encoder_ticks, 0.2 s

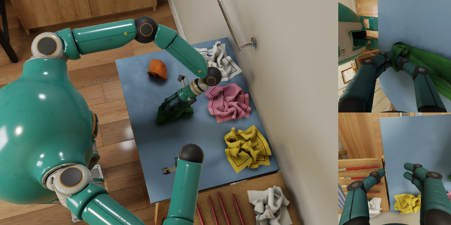R joints 113 84 -84 123 99 -80 -27, 429 -237 880, -1 0 -100, -1 100 0, 40, tips 0 -29 145, 12 28 147, -12 28 147. L joints 117 31 -111 58 -32 95 43, 453 57 808, -71 -7 -70, 69 7 -72, 0, tips 0 8 146, 12 -7 148, -12 -9 148. Torso joints 390. Base. Camera 228 -532 2180, 15 38 -91, 96 -27 5
3331,3003,1095,3451,3177,1135,1743,40,0,-29,145,12,28,147,-12,28,147,3378,2403,781,2703,1689,3128,2540,0,0,8,146,12,-7,148,-12,-9,148,390,0,0,2048

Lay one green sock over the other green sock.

3331,3003,1095,3451,3177,1135,1743,40,0,-30,145,12,29,147,-12,28,147,3371,2398,782,2682,1693,3139,2535,0,0,-6,140,12,5,142,-12,3,142,390,0,0,2048
